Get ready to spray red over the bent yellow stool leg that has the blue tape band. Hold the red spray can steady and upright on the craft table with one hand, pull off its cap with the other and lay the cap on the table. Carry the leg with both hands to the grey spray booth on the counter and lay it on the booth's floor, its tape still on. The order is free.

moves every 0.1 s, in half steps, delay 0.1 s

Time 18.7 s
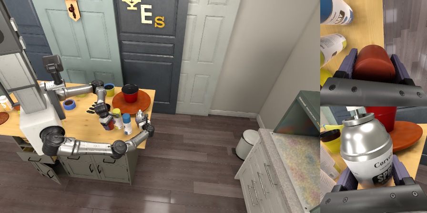C542 R468790538450508586587500550065e441763438 L416774497524597491464500407062e378741578

L498606500500512502500
L500598500502512502500
L500582500502508502500e489534495
L498562500500504502500e491524495
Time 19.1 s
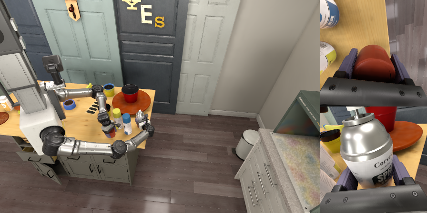C542 R468790538450508586587500550065e441763438 L416796497521597490455500411062e374753577

L498538500
R500502500500500500529 L500520500500502500527
L502508500
L500502500
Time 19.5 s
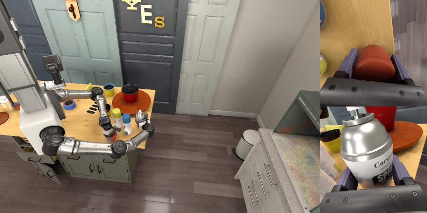C542 R468790538450508586587500550065e441763438 L416808497520597489452500412062e373757576

hold
hold
hold
hold
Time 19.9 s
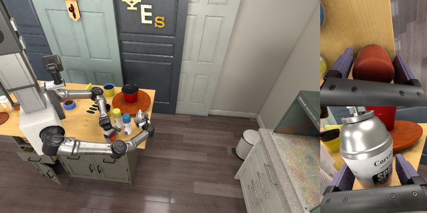C542 R468791538450509586587500550088e441763438 L416808497520597489452500412083e373757576

hold
hold
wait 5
R505496489 L500482500
R513492475498500500500 L500462500
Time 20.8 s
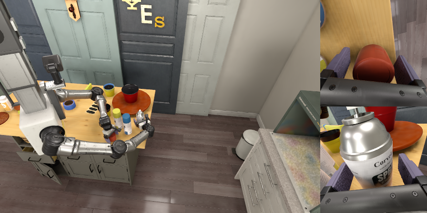C542 R468790538450508586587500550094e441763438 L416808497520597489452500412089e373757576

R525484461496500498500 L500434500
R529478453493500495500 L498412500500504500500
R527472455485500492500 L500396502498508500500
R522468462479500490500 L500390500498512498500
